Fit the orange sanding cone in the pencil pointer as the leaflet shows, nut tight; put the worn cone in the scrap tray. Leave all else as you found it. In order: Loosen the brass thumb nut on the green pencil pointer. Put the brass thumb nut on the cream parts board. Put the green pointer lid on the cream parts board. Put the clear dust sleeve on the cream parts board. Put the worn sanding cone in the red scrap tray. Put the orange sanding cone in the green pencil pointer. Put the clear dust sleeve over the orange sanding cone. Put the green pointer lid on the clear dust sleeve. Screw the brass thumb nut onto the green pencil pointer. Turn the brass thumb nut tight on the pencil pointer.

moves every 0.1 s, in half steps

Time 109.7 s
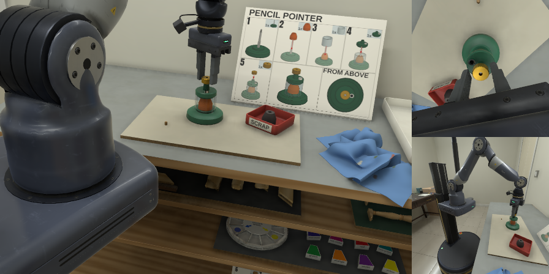C529 R504584483500600500423500564037e478473423

R500498497500392500500
R500498497500390500500
R499498498500388500500
R500498500501390502500
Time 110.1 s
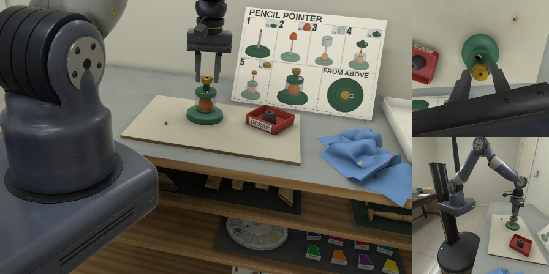C529 R504584483500600500400500497037e478473423

R500498497501390502500
R500498497500390500500
R500498497500392500500
R499500498501392502500
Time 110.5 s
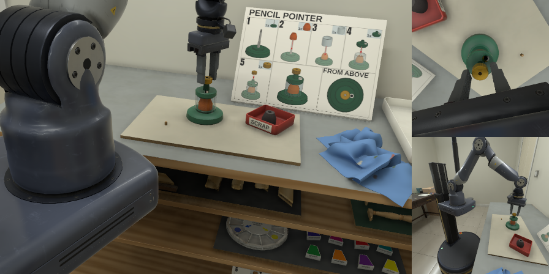C529 R504584483500600500443500418037e478473423

R500500497501390502500
R500498497500390500500
R500498497502388499500
R500498500503388500500
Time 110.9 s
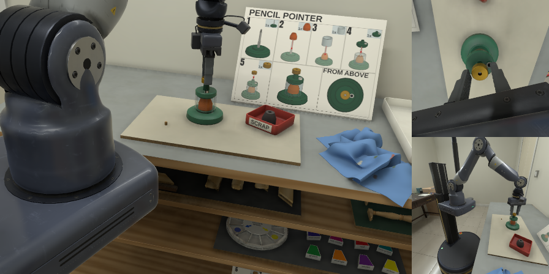C529 R504584483500600500523500403037e478473423

R499498498501392502500
R500498497500398500500
R500498497500434500500
hold
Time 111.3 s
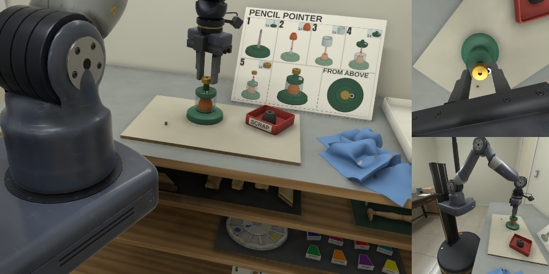C529 R504584483500600500579500439037e478473423

hold
R500498497500500500463
hold
hold
